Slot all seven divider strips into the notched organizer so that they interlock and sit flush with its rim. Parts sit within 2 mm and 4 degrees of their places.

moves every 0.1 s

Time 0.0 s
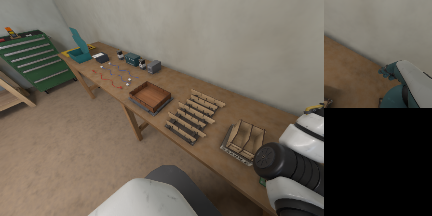C548 R628561305500600500577500564096t515488623i521606624m504606625r487607622l472604602e570575266 E550547

R498498500
hold
Ri501500500r500489501l500498501
Ri502500500m501500500r500458494l502476507
Ri502500500m502500500r502437467l506446496
Rm502500500r503449447l507439468
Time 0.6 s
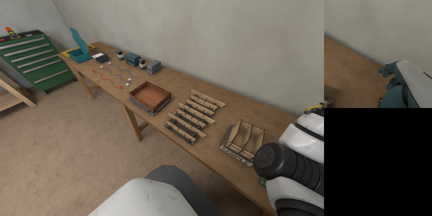C548 R628561305500600500577500564096t515488623i523605624m505606625r488563614l474577609e570575266 E550547

Rr502476456l505461455
Rr501496479l501489465
Rl500501484
Rt500501500i501499500m500499500r500501496
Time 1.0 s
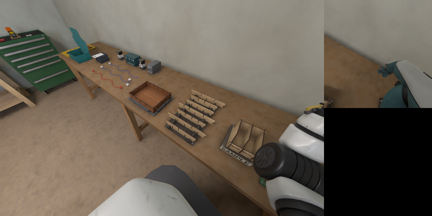C548 R628561305500600500577500564096t515488623i523606624m506606625r490539570l478538564e570575266 E550547

R498497500t500512501i500485501m500488500r500501496l501500497
R498496500i500485501
R499495500t500514501i500487500m500488500
Rt500512500i500489500m500488500l500500499
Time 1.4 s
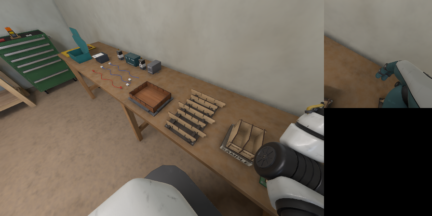C548 R628560305500600500577500564077t515500624i523590625m506594625r490540566l479539560e570575266 E550547

Rt500513500i500488500m500488500
Rt500513500i500488500m500488500
Rt500512500i500488500m500488500
Rt500510500i500488500m500488500
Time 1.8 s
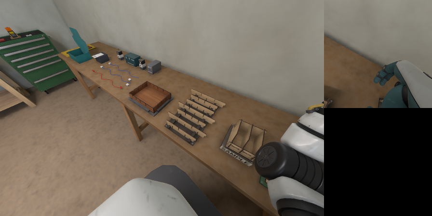C548 R628560305500600500577500564050t515514624i523577625m506581625r490540566l479539560e570574266 E550547

Rt500509500i500495500m500488500
R497498500t500508500i500495500m500495500
R496497501t500503500m500496500
Rt500499500i500499500m500499500
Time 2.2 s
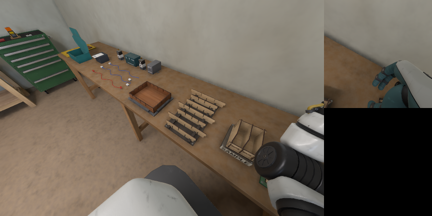C548 R627560305500600500577500564028t515525625i523568625m506569626r490540566l479539560e570574266 E550547

Rt500504499i500497499m500495499r500500499
Rt500502500i500499500m500499500r500501500
Rt500507499i500497500m500497499r500500499l500500499
Rt500500501i500501500m500501500r500500501l501500500
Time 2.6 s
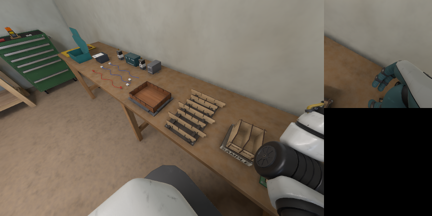C548 R627559305500600500577500564024t515527624i523566625m506566625r490540566l479539559e570574266 E550547

R498494499t500499500i500501500l500500501
R498488499l500500501e500490499
R498480500e499481498
R498472500e498474497
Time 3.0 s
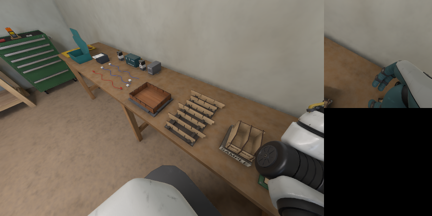C548 R628559305500600500577500564025t515527624i523566625m506567625r490540567l479539560e570572266 E550547

R497470500e500472497
R498474500e500475497
R499478501e499478498
R499480501e499480498
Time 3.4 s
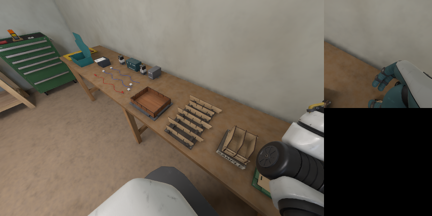C547 R630557307500600500577500564025t515527624i523566625m506567625r490540567l479539560e573572267 E550547

R498480500e499481498
R498482500e498482498
R498479500e499479498
R499478501e499478498
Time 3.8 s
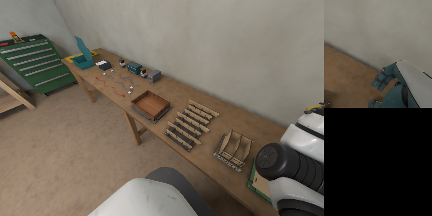C547 R631558308500600500577500564025t515527624i523566625m506567625r490540567l479539560e573572268 E550547

R499478501e499478498
R499479501e499479498
R498483500e498483499
R498491500
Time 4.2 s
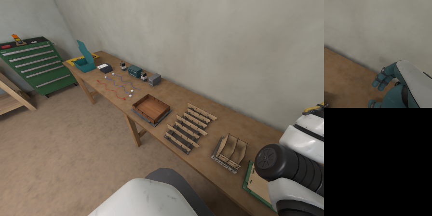C547 R632559309500600500577500564025t515527624i523566625m506567625r490540567l479539560e573572268 E550547

hold
R498500500
hold
hold
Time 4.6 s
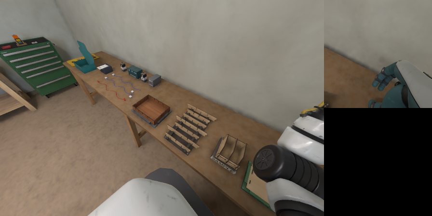C547 R632560309500600500577500564025t515527624i523566625m506567625r490540567l479539560e573574268 E550547

hold
B500500502
B500501513
B499501530
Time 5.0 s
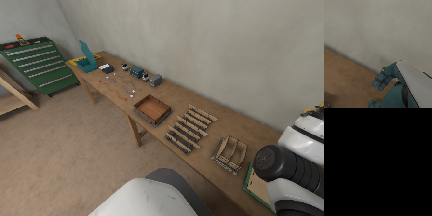C547 R632560309500600500577500564025t515527624i523566625m506567625r490540567l479539560e573573268 E550547

B498502548
B498503560
B498503565
B498503562
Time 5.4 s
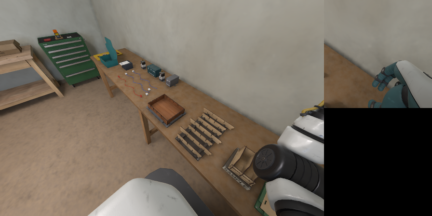C547 R631560309500600500577500564025t515527624i523566625m506567625r490540567l479539560e574573266 E550547

B498502551
B499502535
B499500517
B499500513
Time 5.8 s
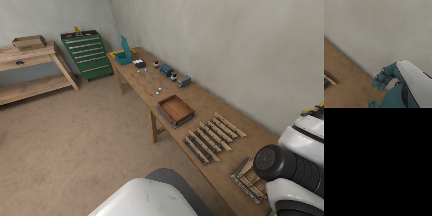C547 R632560309500600500577500564025t515527624i523566625m506567625r490540567l479539560e573573267 E550547

B499501525
B499503545
B499503558
B499503565
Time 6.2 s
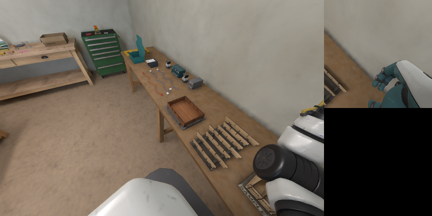C547 R631560309500600500577500564025t515527624i523566625m506567625r490540567l479539560e574573266 E550547

B499503563
B499503554
B499502539
B500501520
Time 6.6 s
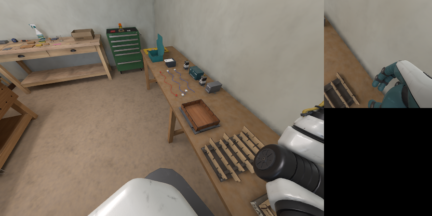C547 R632560309500600500577500564025t515527624i523566625m506567625r490540567l479539560e574573267 E550547

B500501513
B500502522
B499502541
B500503556
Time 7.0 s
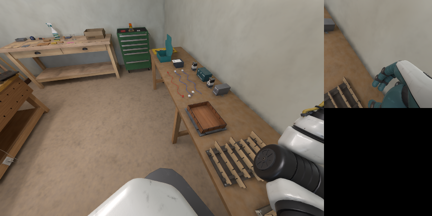C547 R632560309500600500577500564025t515527624i523566625m506567625r490540567l479539560e574573266 E550547

B500504564
B500504562
B499503554
B499502539
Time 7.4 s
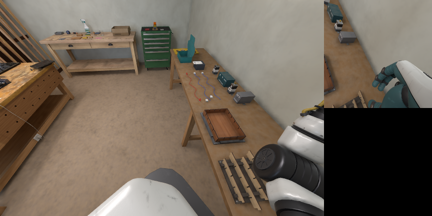C547 R632560309500600500577500564025t515527624i523566625m506567625r490540567l479539560e574573266 E550547

B500501521
B500501513
B500501522
B500502540
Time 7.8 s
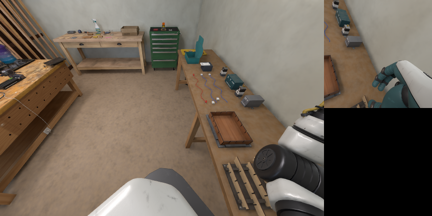C547 R632560309500600500577500564025t515527624i523566625m506567625r490540567l479539560e573573268 E550547

B501503555
B501504563
B501504562
B500503555
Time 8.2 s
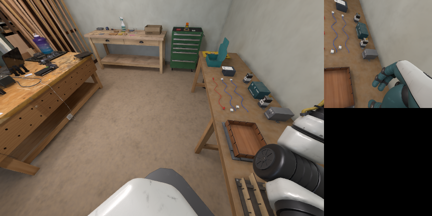C547 R631560309500600500577500564025t515527624i523566625m506567625r490540567l479539560e574573266 E550547

B500502540
B500501522
B501501512
B501501520
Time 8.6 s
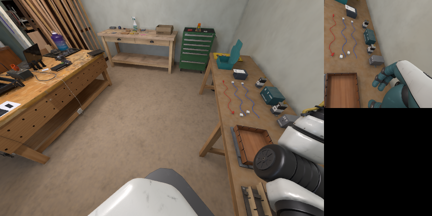C547 R632560309500600500577500564025t515527624i523566625m506567625r490540567l479539560e574573267 E550547

B501502539
B501502555
B501503563
B502503564
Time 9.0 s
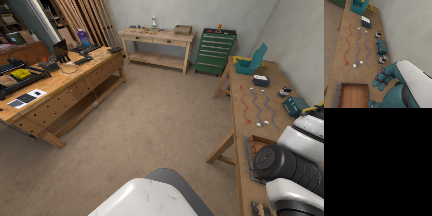C547 R632560309500600500577500564025t515527624i523566625m506567625r490540567l479539560e574573266 E550547

B502503558
B501502544
B500502525
hold
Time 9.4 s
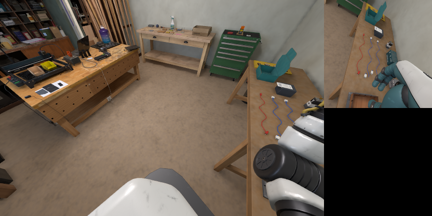C547 R632560309500600500577500564025t515527624i523566625m506567625r490540567l479539560e573573267 E550547

hold
hold
hold
hold
